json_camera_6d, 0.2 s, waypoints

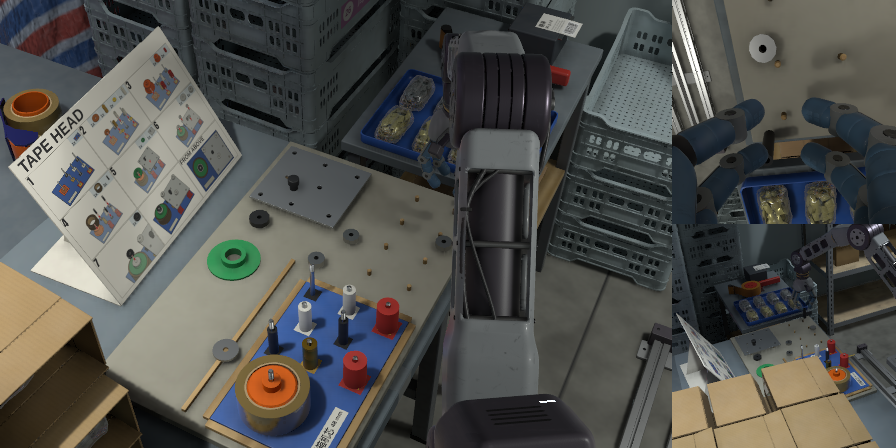R 200 -78 1513, 0 69 72, -85 -39 37, 25, tips 18 -21 147, 18 21 147, -18 20 146, -18 -21 147. Base. Camera 1169, 0 -69 -72
{"arm": {"position": [0.200, -0.078, 1.513], "rotation": [-0.531, 0.612, -0.586, -0.847, -0.385, 0.365], "gripper": 0.025, "thumb": [0.018, -0.021, 0.147], "index": [0.018, 0.021, 0.147], "middle": [-0.018, 0.020, 0.146], "ring": [-0.018, -0.021, 0.147]}, "base": [0.000, 0.000, 0.000]}

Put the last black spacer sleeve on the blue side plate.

{"arm": {"position": [0.239, -0.098, 1.546], "rotation": [-0.531, 0.614, -0.584, -0.847, -0.388, 0.362], "gripper": 0.025, "thumb": [0.018, -0.021, 0.147], "index": [0.018, 0.020, 0.147], "middle": [-0.018, 0.020, 0.146], "ring": [-0.018, -0.021, 0.147]}, "base": [0.000, 0.000, 0.000]}
